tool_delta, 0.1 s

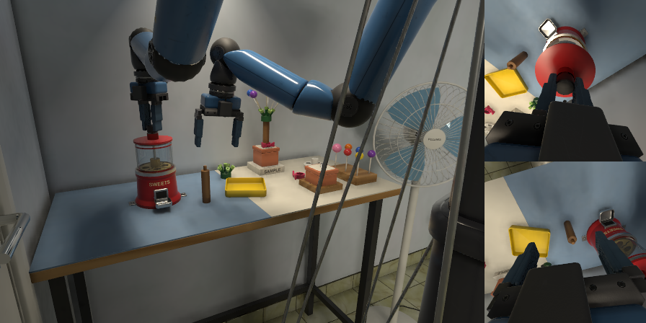R -69 177 792, -13 99 5, -92 -10 -38, 94. L -259 145 858, 0 100 0, -90 0 44, 28. Camera 373, 0 28 96, 100 1 0

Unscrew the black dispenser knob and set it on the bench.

R500501500 L500500500500500459510
